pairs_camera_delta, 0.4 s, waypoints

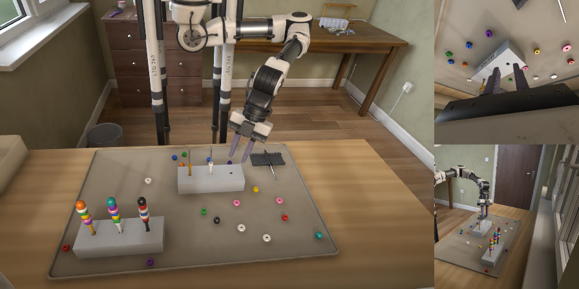R 61 31 738, -30 86 41, 88 41 -22, 28. Base. Camera 1366, 5 -77 -63

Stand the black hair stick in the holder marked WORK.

position x=+45 y=+10 z=+13 rotation rx=+22.8 ry=-1.6 rz=-10.0 | base forward=+0 left=+0 turn_left=+0.0
